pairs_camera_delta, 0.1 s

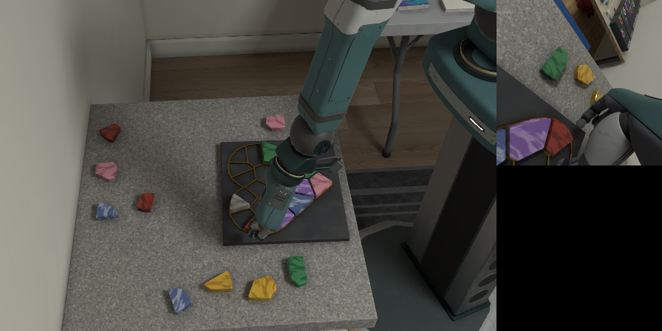R 20 102 1222, -33 24 91, -30 89 -34, 33, tips 15 13 124, 15 80 125, 6 43 68. Base. Camera 1063, 0 -64 -77

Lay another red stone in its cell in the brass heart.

position x=-10 y=-9 z=-5 rotation rx=-1.0 ry=+4.8 rz=+1.9 thumb thumb_x=+0 thumb_y=-1 thumb_z=+0 index index_x=+0 index_y=+1 index_z=+0 middle middle_x=+0 middle_y=+0 middle_z=+5 | base forward=+0 left=+0 turn_left=+0.0
